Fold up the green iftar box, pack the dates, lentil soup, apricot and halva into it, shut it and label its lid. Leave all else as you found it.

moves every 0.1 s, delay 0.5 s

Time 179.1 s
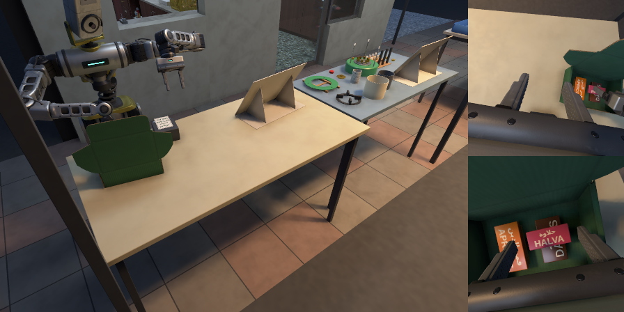C539 R377694496516591463407501462096e298637500 L441635535520582447407498462051e454613628

R498478499516514484500 L505516486497504499500
R498480499517514484496 L505516487497503499500
R497481498518514485500 L504516487498503499500
R497480497518514486496 L505516487498504499500
R496478497519513487500 L504516486497504499500
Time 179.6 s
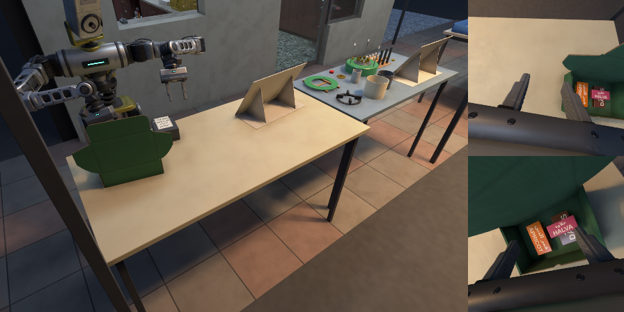C539 R376670496532591475405529485084e289630498 L444645528517580442405498469051e455617627

R495475496520513488496e483499502 L505516486497503499500
R494471493521512488500 L505516487498503499500
R494468491521511489496 L505517487498504499500e500503494
R493469488522510490500 L504517487497504499500
R492472484523510490496 L504516487497503499500
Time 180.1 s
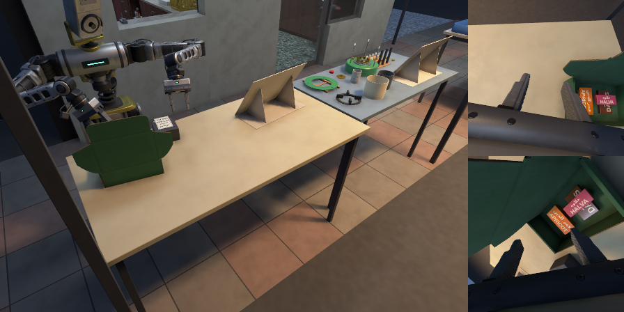C539 R374658495553585494418553523076e277633498 L447654521514577438403499476051e455621625

R490479481524509491500 L505516487498503499500
R490485479524509492496 L505515486497504499500
R491494477524508493500 L505516486497504499500
R492501477525507494496 L505516487497503499500
R492507476525507494500 L504516486497503498500
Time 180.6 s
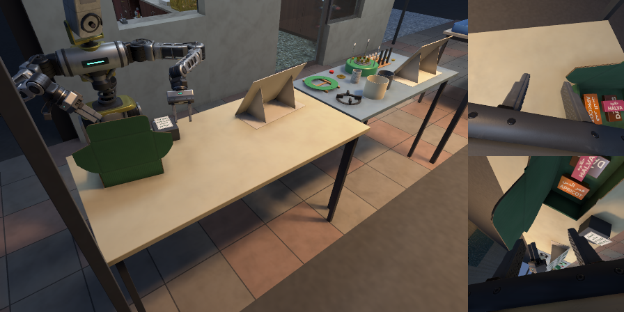C539 R371642490569571513438550561064e269632499 L449663513511574433401499483051e455623621

R492509476524507495496 L504516487498503498500
R493510481521505496500 L504513489498502499500
R496508486516503497500 L503510493498502500500
R498505492508502498500 L502505496
hold
